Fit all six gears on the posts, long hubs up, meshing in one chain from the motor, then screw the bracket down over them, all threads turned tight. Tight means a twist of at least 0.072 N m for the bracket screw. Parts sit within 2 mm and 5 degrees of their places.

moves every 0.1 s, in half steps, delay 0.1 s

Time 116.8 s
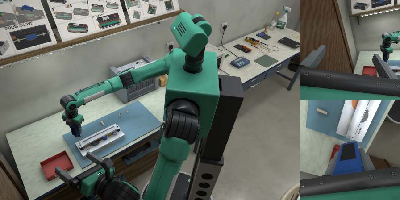C542 R398766481500600501591500459042e471715538 L441666360420508560558538572110e506749350

L502498502
hold
R501512504500502500500
R502514502
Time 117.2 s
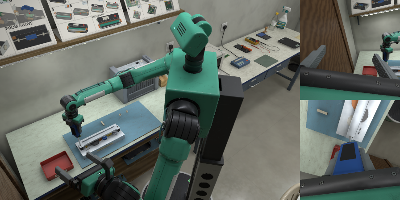C542 R398766481500600501591500459042e471715538 L441666360420508560558538572110e506749350

R502514502500502502500
hold
hold
R503512505500502502500
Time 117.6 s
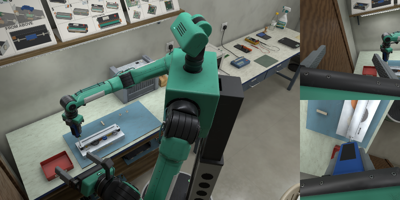C542 R398767481500600501591500458042e471715537 L441666360420508560558538572110e506749350

hold
R501512504
hold
R502512502500504502500
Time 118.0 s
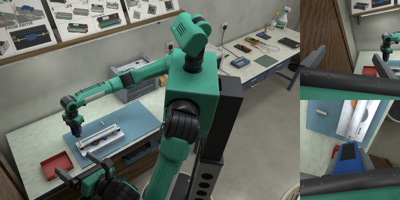C542 R398767481500600501590500457042e471716537 L441666360420508560558538572110e506749350

hold
R502514502
R502498502500500500500
hold
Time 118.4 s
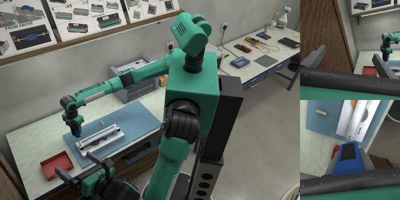C542 R398767481501600501590500457042e471715537 L441666360420508560558538572110e506749350

hold
hold
hold
R504496501500500502500
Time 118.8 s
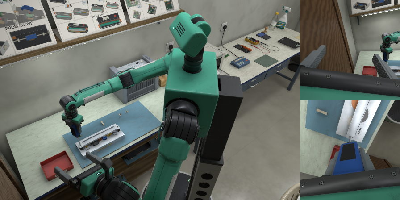C542 R398767481501600501591500459042e471715537 L441666360420508560558538572110e506749350

R504492503500496502500
R504474503500496500500
R509454508500494500500
R526448516500478500500
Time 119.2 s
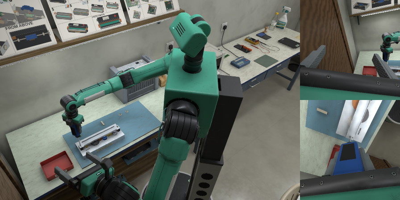C542 R398766481500600501592500461042e471715538 L441666360420508560558538572110e506749350

R542462529500460500500
R549478537500448500500
R551490537500442500500
R551498535500440498500
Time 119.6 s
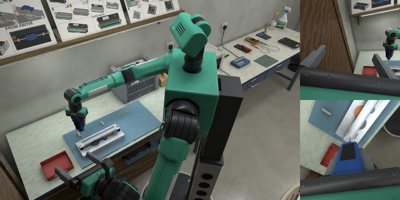C542 R405758486500600501599501485042e473714548 L441666360420508560558538572110e506749350

R551500535500440498500
R551498535500440500500
R551498537500440500500
R551498537500440498500
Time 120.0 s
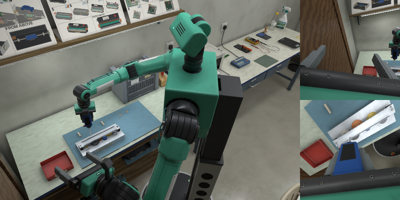C542 R415758493499600501596500529042e479713560 L441666359420508560558538572110e506749350

R551498537500440498500
R549498535500440500500
R549498535500440500500
R551498535500440500500
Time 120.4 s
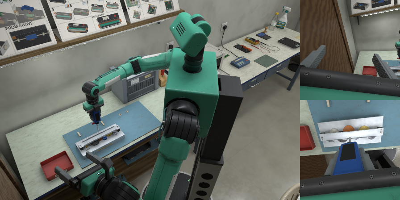C542 R425758501499600501573500568042e484711572 L441666360420508560558538572110e506749350

R551496537500440500500
R551496537500440498500
R549496535500440498500
R549498535500442500500
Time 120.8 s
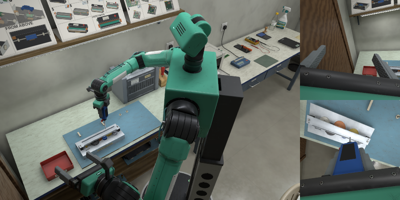C542 R437758509500600501531499595042e493707584 L441666360420508560558538572110e506749350

R549498535500442500500
R549498535500442500500
R547498534500444498500
R540508529500458498500
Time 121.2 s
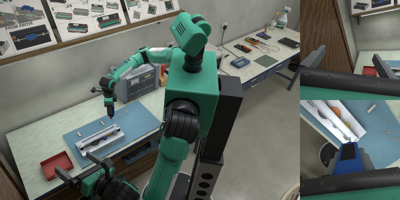C542 R446758516499600501493499600042e499704591 L441666360420508560558538572110e506749350

R531518521500474500500
R518518511500488500500
R508510503
R502504500
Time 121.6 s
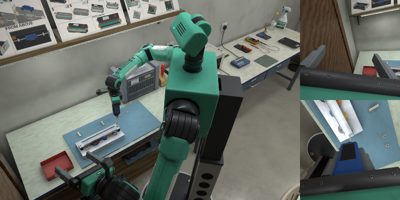C542 R452761520500600501471499596042e505702596 L441666360420508560558538572110e506749350

hold
hold
hold
R502500500
R500506498
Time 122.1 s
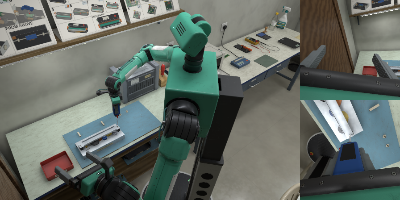C542 R452762520500600501471499596042e505703596 L441666360420508560558538572110e506749350

R500510498
R502510498
R502510498
R502510500
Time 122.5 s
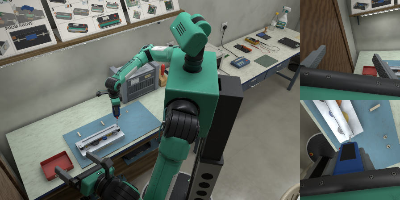C542 R452765520500600501471499596042e505704595 L441666360420508560558538572110e506749350

R502510500500502500500
R504512501
hold
hold
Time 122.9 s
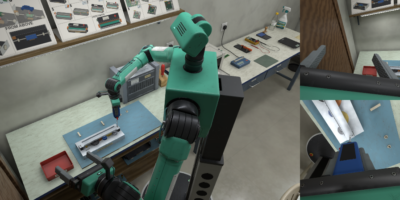C542 R452766520500600501472499596042e505704595 L442666360420508560558538572110e506749350

R502512502498502500500
hold
hold
R504512501500502502500
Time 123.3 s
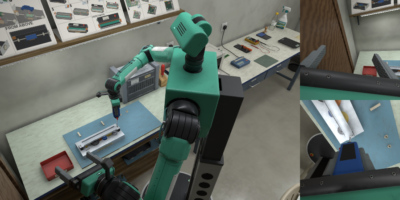C542 R452766520500600501473499596042e505704595 L441666360420508560558538572110e506749350

hold
hold
hold
R502512502498502500500
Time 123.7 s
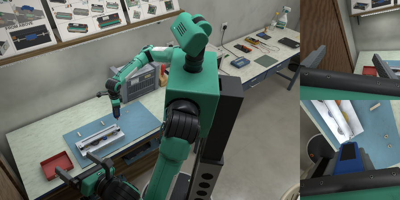C542 R452766520500600501473499596042e505704595 L441666360420508560558538572110e506749350

hold
hold
R504510501500502502500
hold
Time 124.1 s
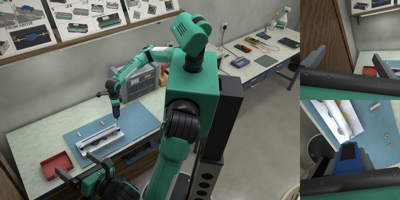C542 R452766520500600501474499597042e505704595 L441666360420508560558538572110e506749350

R504512501
hold
R502512502500502500500
hold
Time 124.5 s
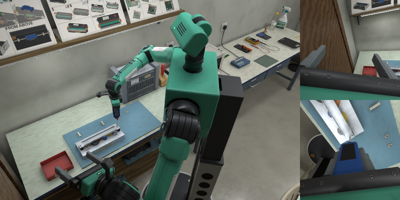C542 R452767520500600501475499597042e505705595 L441666360420508560558538572110e506749350

hold
hold
R504512503500502502500
hold
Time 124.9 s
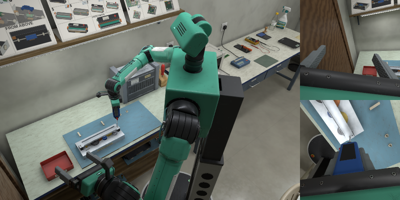C542 R452767520500600501475499597042e504705595 L441666360420508560558538572110e506749350

hold
R504510503500502500500
R504512503
hold
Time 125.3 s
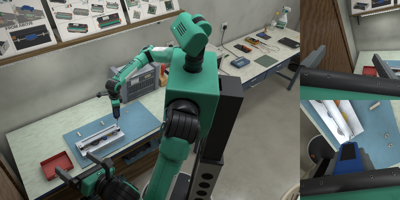C542 R452767520500600501476499597042e505705595 L441666360420508560558538572110e506749350

hold
R502498502500500500500
hold
hold
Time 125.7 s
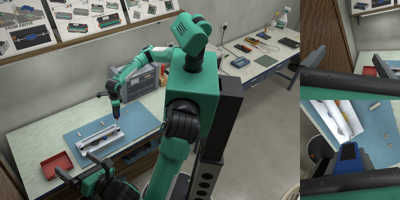C542 R452767520500600501474499597042e505705595 L441666360420508560558538572110e506749350

hold
hold
R502496500500498500500
R502494500500496500500
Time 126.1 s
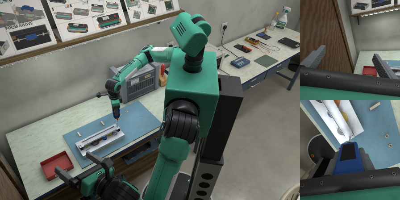C542 R452767520500600501475499597042e505705595 L441666360420508560558538572110e506749350

R502486500
R502474500
R502464500
R504468501
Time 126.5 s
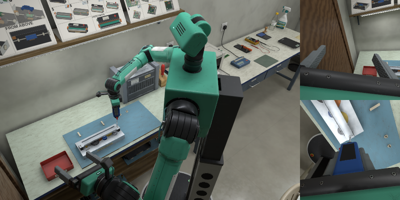C542 R452764520500600501473499596042e504703595 L441666360420508560558538572110e506749350

R502484500
R502500500
hold
hold
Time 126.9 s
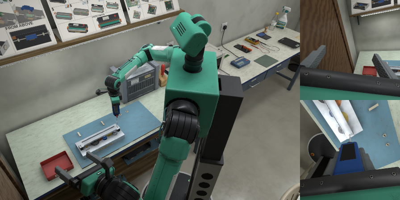C542 R452762520500600501473499596042e504703596 L441666360420508560558538572110e506749350

hold
R502500500
R500506500
R500510498
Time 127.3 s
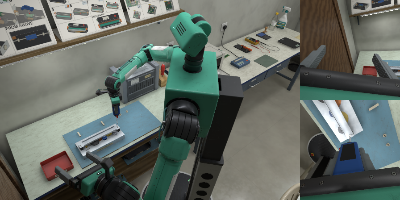C542 R452762520500600501473499596042e504703595 L441666360420508560558538572110e506749350

R502512498
R504510501
R504510501
R502510500
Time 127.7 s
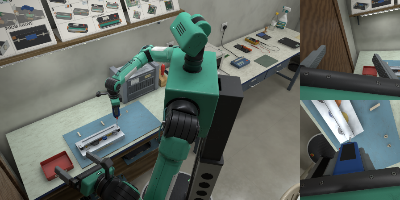C542 R452765520500600501473499596042e504704595 L441666360420508560558538572110e506749350

R502512500500502500500
R502512502
R502512500
R502514500500502502500
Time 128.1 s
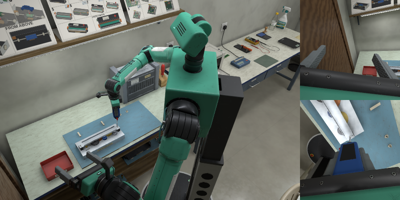C542 R452767520501600501474499596042e504705594 L441665360420508560558538572110e506749350

hold
R500498502500502500500
hold
hold
